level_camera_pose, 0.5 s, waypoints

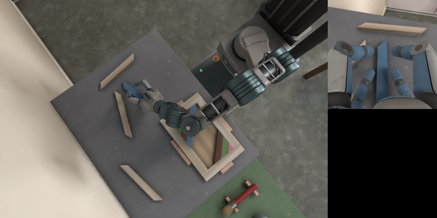R -123 966 257, -65 56 51, 75 58 31, 53, tips 0 -36 157, 36 0 157, 0 36 158, -36 0 158. Base. Camera 1878, 0 98 18, 100 0 0
R469741314435556551575558531053t500500500i500500500m500500500r500500500 B500500500

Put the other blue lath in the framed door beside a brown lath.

R469747314435556551575559531047t500503499i495500498m500494498r506500498
